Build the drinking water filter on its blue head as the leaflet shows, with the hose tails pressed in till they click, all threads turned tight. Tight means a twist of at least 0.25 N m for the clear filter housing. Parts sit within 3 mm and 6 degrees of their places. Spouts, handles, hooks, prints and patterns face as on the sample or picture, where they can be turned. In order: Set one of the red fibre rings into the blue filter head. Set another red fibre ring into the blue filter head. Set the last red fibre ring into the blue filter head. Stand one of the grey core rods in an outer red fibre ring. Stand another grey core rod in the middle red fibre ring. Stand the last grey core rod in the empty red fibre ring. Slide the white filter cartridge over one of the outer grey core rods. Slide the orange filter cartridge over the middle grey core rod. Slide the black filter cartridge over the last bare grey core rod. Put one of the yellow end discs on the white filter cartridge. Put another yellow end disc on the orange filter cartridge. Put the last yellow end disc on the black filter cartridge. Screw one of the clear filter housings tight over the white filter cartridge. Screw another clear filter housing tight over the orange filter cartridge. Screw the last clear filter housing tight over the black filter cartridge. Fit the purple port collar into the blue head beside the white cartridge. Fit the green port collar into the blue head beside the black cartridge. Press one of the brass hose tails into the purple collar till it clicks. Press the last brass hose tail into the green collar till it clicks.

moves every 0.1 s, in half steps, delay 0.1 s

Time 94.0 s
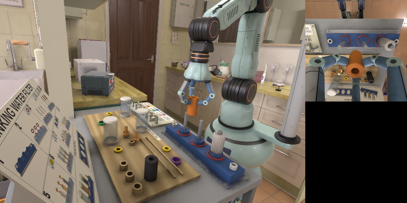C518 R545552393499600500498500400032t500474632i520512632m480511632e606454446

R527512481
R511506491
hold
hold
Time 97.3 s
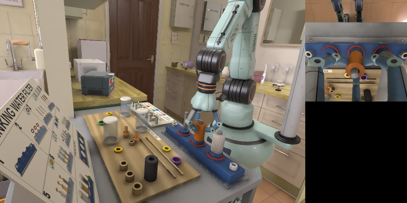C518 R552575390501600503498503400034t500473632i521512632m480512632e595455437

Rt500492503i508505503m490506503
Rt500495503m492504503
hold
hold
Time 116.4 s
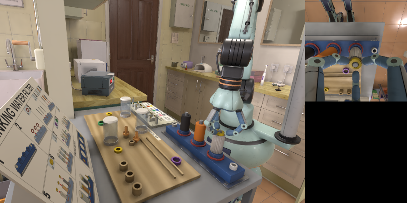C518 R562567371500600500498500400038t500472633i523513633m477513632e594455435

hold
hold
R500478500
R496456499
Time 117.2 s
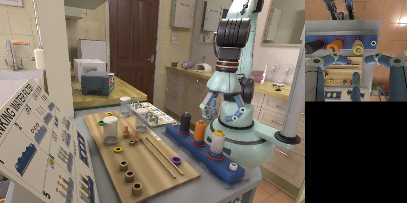C518 R556554371500600500497500400046t500469633i527516635m473516634e597454440

R400490505500504500500m492505509
R398496506500504500500
R398500504
R398502504502504502500
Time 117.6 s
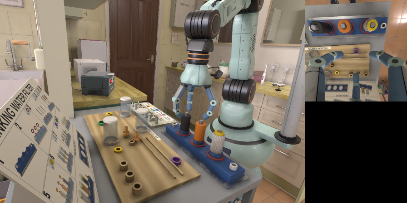C518 R534551372501600500493500400071t500457648i538522646m462522646e591456432

R396504506502504502500t500499499
R398508506
R400514505500504502500
R400520505
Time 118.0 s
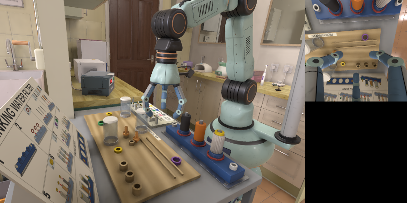C518 R512552374501600501491501400072t500456647i538522646m462522646e579461424

R402530505502504502500
R407540503502504502500
R413554504500506502500
R423566504
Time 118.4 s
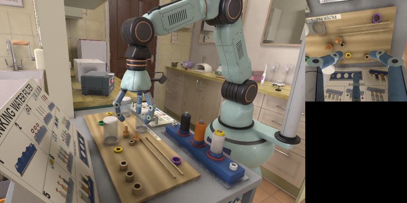C518 R493558375501600501488502401072t500456647i538522646m462522646e564469417

R437578504500504502500
R453586502500506500500
R470582500
R484570500500504502500
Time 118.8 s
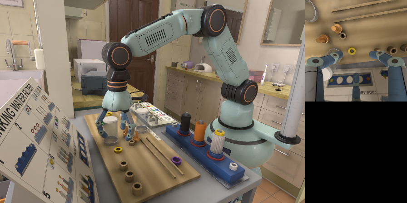C518 R478577376502600501484502401072t500456647i538522646m462522646e551481413

R494552499
R500534500
R500518500
hold
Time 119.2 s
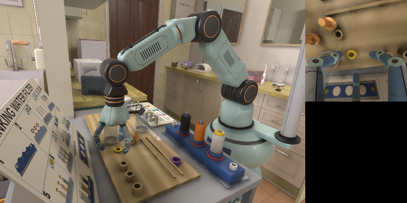C518 R477587376501600501483501402072t500456647i538522646m462522646e546485411

hold
hold
R502510500
R504520501
R504522501
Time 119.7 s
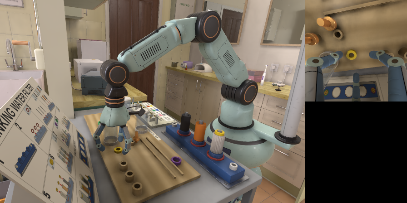C518 R477588376501600501483501402072t500456647i538522646m462522646e546486411

R502516500t500503497i497499497m502498497
R500510500t500504499i495497499m505497499
R500506500t500503497i496498495m504498495
R500506500t500501500i499499500m501499500
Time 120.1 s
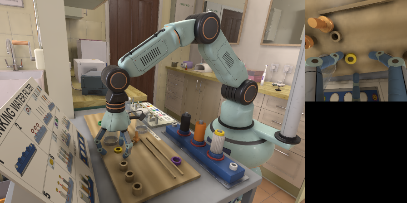C518 R477592376501600501483501402067t500458645i536521645m464521645e545487411

R500506500t500504499i496498499m504498499
R500506500t500503495i498498494m502498494
R500506500t500505492i498499494m502499494
R500508500498500502500t500503494i499500495m501499495
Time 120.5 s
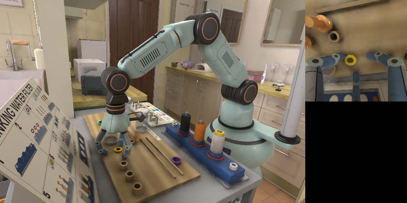C518 R477593376501600501483501402058t500462643i531518642m469518642e545487410

R500508500t500506493i497499494m503499494
R500504500t500506495i496498495m504498495
R500502500i496498496m504498496
R500502500t500498500i496498499m504498499
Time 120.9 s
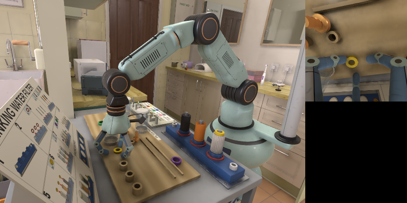C518 R477595376500600500483500401048t500469634i528517634m472516634e545487410

Rt500498500i497498500m504497500
R500502500t500500499i496497500m504497500
Rt500503500i495497500m505497500
Rt500504500i495497500m505497500
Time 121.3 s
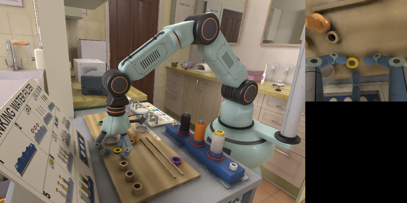C518 R477595376500600500483500401042t500468633i524514633m476514633e545488410

Ri495497500m505498500
Rt500497500i495497499m505497499
Ri495497499m505497499
Ri495497500m504497500
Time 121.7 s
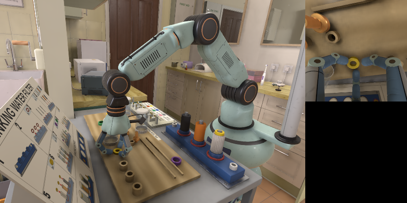C518 R477595376500600500483500401031t500471633i518511633m482511633e545488410

Rm504498500
Ri496498500m504498500
Ri496497500m504498500
Rt500500501i496497500m504498500
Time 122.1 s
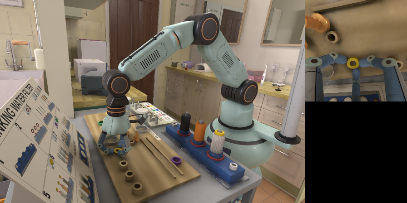C518 R477595376500600500483500401026t500468633i514508633m487508633e545488410

Ri501500500m504498500
Rm504497500
Rt500502500i497499498m502498498
Rt500505498i493497496m503497496
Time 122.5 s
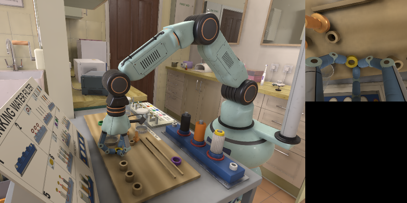C518 R477595376500600500483500401023t500467634i512507633m490506633e545488410

Rt500504499i494497498m502498497
Rt500503499i497497499m501498498
Rt500504499m502497498
Ri498496497
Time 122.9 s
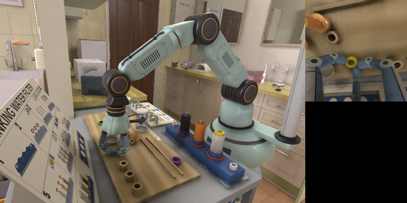C518 R477595376500600500483500401020t500468634i509507632m491506632e545488410

Rm502496497
Rt500505498i497496497m503496497
Ri496496497m503495497
Ri496495496
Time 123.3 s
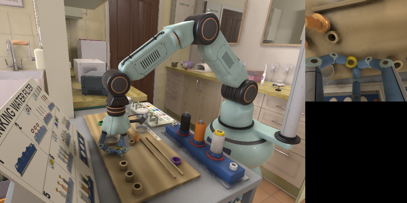C518 R477595376500600500483500401020t500468634i509506632m491506632e545488410

R500498500t500506498
R500480500
R502458500m504495497
R508430501500498500500t500507497
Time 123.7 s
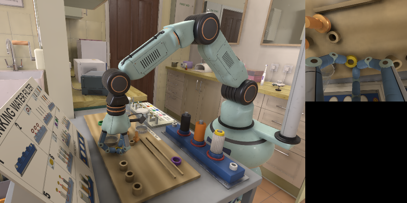C518 R477593376500600500483500401020t500467634i508505631m491505632e545487411

R518412502500496500500
R534406505500494500500
R552412507500494498500
R569428509500494498500
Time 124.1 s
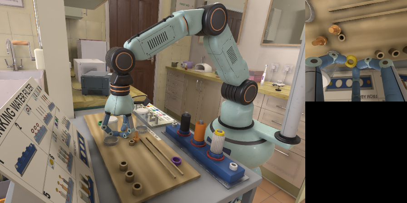C518 R480578376500600500485500401020t500467634i509505631m491505632e553478414

R583442513500494500500t500507496i497495497m503495497
R593460515500494500500
R601472514500494498500
R603486516i498496498m502496498
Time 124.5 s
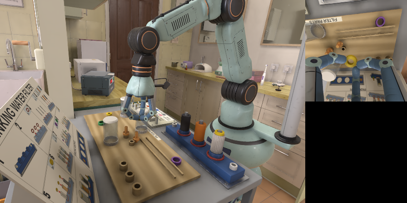C518 R499562379499600500490500401020t500467634i509505631m491505632e569466421

R603494514500496498500
R603500514
R603502516500496498500
R603502516500496498500
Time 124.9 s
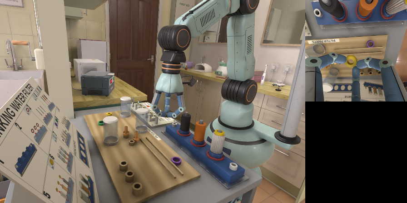C518 R522560382499600500493500400020t500467634i509505631m491505632e585458429

R601500514500496498500
R591504512500496498500
R575506512t500508496i499496499
R554510507500498498500
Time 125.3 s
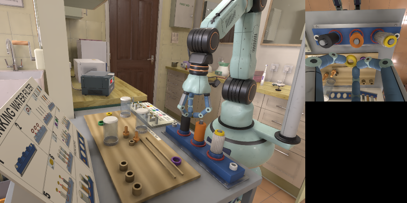C518 R543561385499600500496500400020t500467634i509505631m491505632e598454439

R532512504500496498500
R514508502
hold
hold
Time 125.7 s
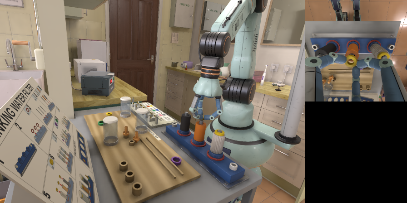C518 R552563387500600500498500400020t500467634i509505632m491505632e601454443

hold
R500502498
R500504498
R500506500
R500508500
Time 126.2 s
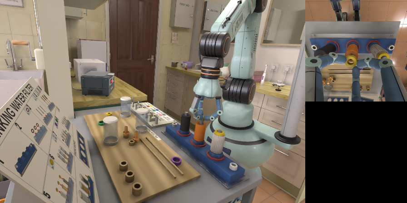C518 R552563386500600500498500400020t500467634i509505632m491505632e601454442

R500510500
R500510500
R500510500
R502512500
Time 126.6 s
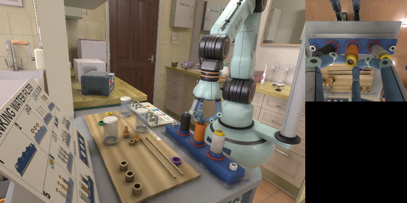C518 R552565386500600500498500400020t500467634i509505632m491505632e600454442

R502512500
R500510500
R500500500
Ri498495497
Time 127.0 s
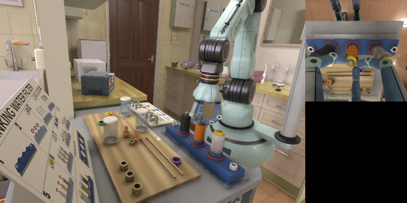C518 R552567387500600500498500400020t500468633i510505633m490505632e599454441

hold
hold
hold
hold
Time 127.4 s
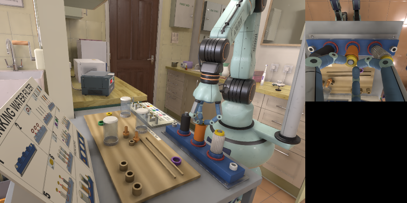C518 R552567387500600500498500400021t500468633i510505633m490505632e599454441

Rt500507497
Rt500503499i499498499m501498499
Rt500500501i501500500m499500500
Rt500498503i502501500m498501500
Rt500495506i504503500m496503500
Rt500492510i516510500m484510500
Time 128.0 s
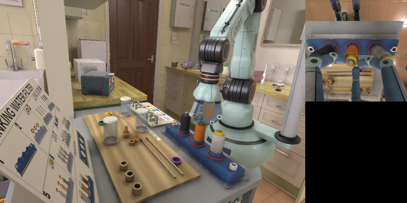C518 R552567387500600500498500400023t500466635i511506633m489506632e599454441

Rt500490510i520512505m480512505
Rt500496505
Rt500501498
Rt500506493i503502501
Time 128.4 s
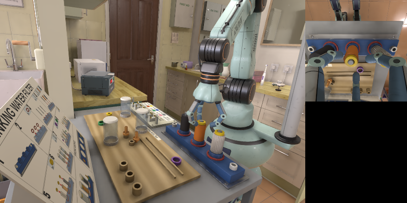C518 R552567387500600500498500400058t500457645i529517637m471517637e599454441

hold
Rt500503495
hold
hold
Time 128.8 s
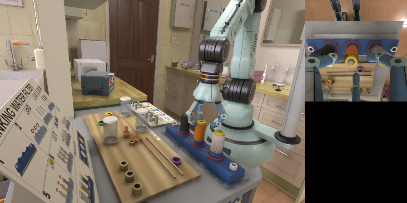C518 R552567387500600500498500400056t500464638i531518638m469518637e599454441

R500476500
R498452502500502500500t500502498i496498495m504498495
R487436506500516500500t500505496
R472432514500528500500i496498496m504498496
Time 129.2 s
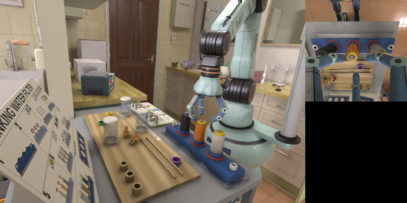C518 R551560387500600500496500400052t500465636i529517635m471517635e601454443

R448440525502534500500i497498499m503498499
R433460533502536500500
R424476536500536500500t500502500
R422486540500536500500t500499501i498499499m502499499
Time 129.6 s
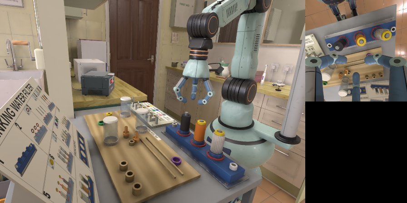C518 R539549393500600500470500405044t500469633i525515633m475515633e604454444

R420494542502538500500t500502500i496497498m505497498
R418502541502538502500t500499500i499500500m501499500
R420508542502536502500t500502499i497498499m503498499
R419512543502536502500i502502501m497502501
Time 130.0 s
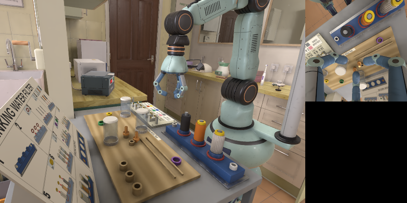C518 R522548402501600500445500417040t500469633i523513632m477513632e597454437

R422518542500536502500
R422522540500536502500
R422524538502536500500
R420526538502536500500i501500500
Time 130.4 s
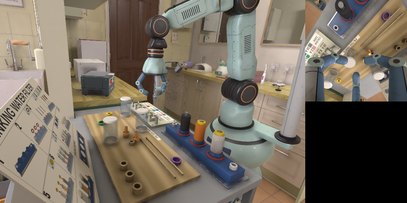C518 R505552411501600499424500435042t500471633i524515633m475515632e585457433

R418526537502536502500
R420522536502536502500
R420522536500536502500
R420524538500536502500
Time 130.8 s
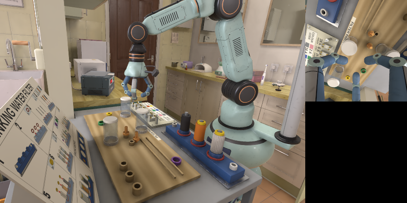C518 R487557420501600500409501458042t500471632i525514633m475515632e570463432

R422524540502536502500
R424524540502536502500
R425528544500536502500
R429530547500536502500
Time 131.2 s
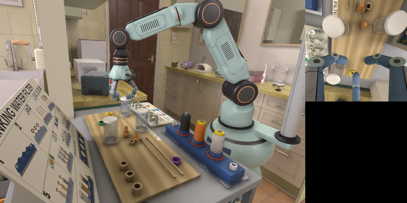C518 R470563428501600500401501485042t500471632i525514633m475515632e555471433

R434532552500536502500
R438536556502538502500
R447542561502536500500
R459548565500536500500
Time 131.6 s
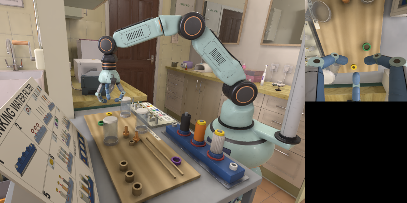C518 R456570440501600500401500513042t500471632i525514633m475515632e541482438

R472552569500536502500
R483552568502536502500
R492554561502534502500
R497552552500530502500
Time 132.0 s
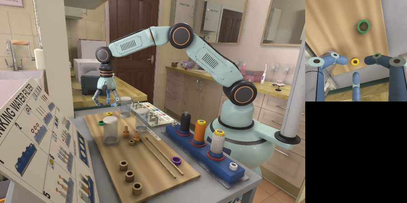C518 R450582455501600500408500539042t500471632i525514633m475515632e533491444

R501542534500520500500
R502532516500512500500
R501518506
hold
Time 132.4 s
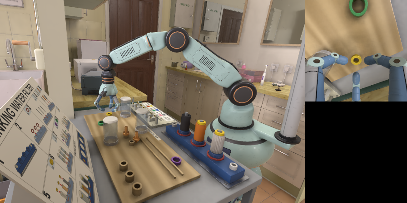C518 R450590462500600500414500552042t500471632i525514633m475515632e531495448

hold
hold
R500510500
R498520500t500506500i496498500m504497500
R498522500
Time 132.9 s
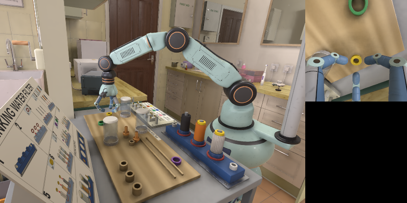C518 R450591462500600500414500552042t500471632i525514633m475515632e530496448

R498516500i496498500
R500508500t500503500i496497500m504498500
Rt500502500i496497500m504498500
Rt500503500i496497500m504498500
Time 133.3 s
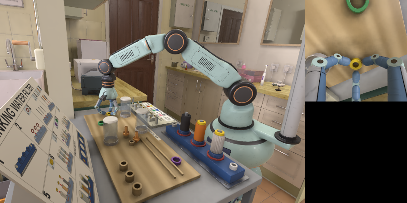C518 R450595462500600500414500552032t500477633i521512633m479512632e529497449

R500500500t500503500i496498500m504498500
Rt500503500i496498500m504498500
Rt500503500i496498500m504498500
Rt500500499i498499499m501499499
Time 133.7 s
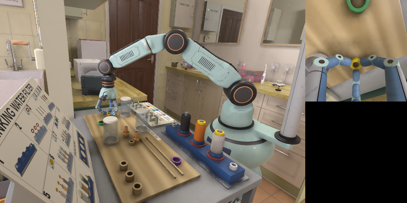C518 R450595462500600500414500552023t500480633i517509633m483510633e529497449

Rt500502498i496498497m504498497
R500498500t500504497i493496495m507496495
R500480500t500505497i492496495m508496495
R500456500
